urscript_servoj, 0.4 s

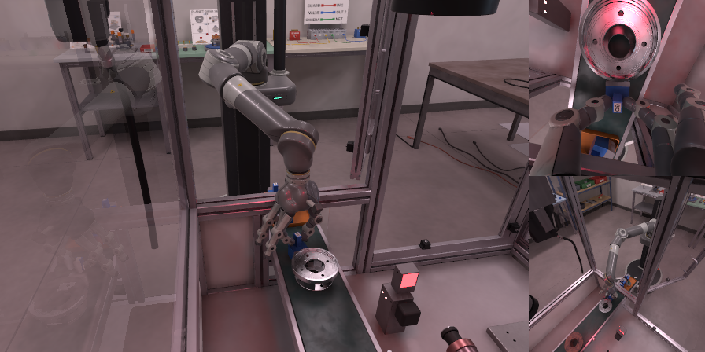R joints 29 82 66 62 131 -82 -48, 787 0 66, 7 1 -100, 19 -98 0, 17, tips 0 -20 175, 30 102 173, 0 20 178, -30 102 173. Torso joints 720. Base. Camera 1516 -245 695, -85 18 -50, 21 98 -1
servoj([0.5014, 1.4345, 1.1561, 1.0779, 2.2876, -1.4341, -0.8400])
rq_move(227)
set_thumb([0.000, -0.020, 0.175])
set_index([0.030, 0.102, 0.173])
set_middle([0.000, 0.020, 0.178])
set_ring([-0.030, 0.102, 0.173])
set_torso([0.720])
set_base([0.000, 0.000, 0.0000])

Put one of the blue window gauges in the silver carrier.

servoj([0.5041, 1.4344, 1.1569, 1.0823, 2.2856, -1.4335, -0.8472])
rq_move(238)
set_thumb([0.000, -0.018, 0.176])
set_index([0.030, 0.125, 0.157])
set_middle([0.000, 0.016, 0.178])
set_ring([-0.030, 0.124, 0.157])
set_base([0.000, 0.000, 0.0001])
